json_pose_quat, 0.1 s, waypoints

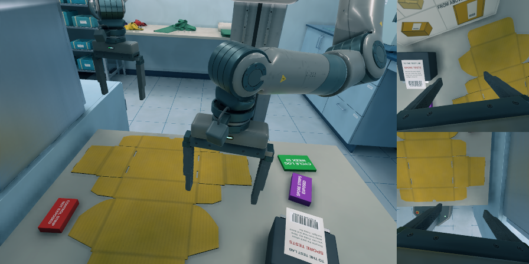R 325 -407 180, 0 0 -100, 0 -100 0, 128. L 617 -25 131, 0 0 -100, 0 -100 0, 128. Base. Camera 946 -12 488, -82 -17 -55, -23 97 4
{"right": {"position": [0.325, -0.407, 0.180], "rotation": [0.001, -1.000, 0.000, 0.001], "gripper": 0.128}, "left": {"position": [0.617, -0.025, 0.131], "rotation": [0.001, -1.000, 0.000, 0.000], "gripper": 0.128}, "base": [0.000, 0.000, 0.000]}

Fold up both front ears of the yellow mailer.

{"left": {"position": [0.619, -0.025, 0.130]}, "base": [-0.004, 0.007, -0.038]}
